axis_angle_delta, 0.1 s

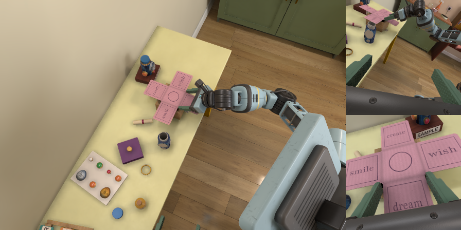R 614 -390 97, 76 -9 -65, -11 -99 0, 80. L 481 112 231, 0 -93 -36, -98 -7 19, 110. Camera 466 135 1179, 15 -37 -92, -95 -31 -3

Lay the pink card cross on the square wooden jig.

right position: 0.2 0.3 -0.8; rotation: 0.46 -0.86 0.24 0.1; gripper: 7.4
left position: 0.0 0.0 0.0
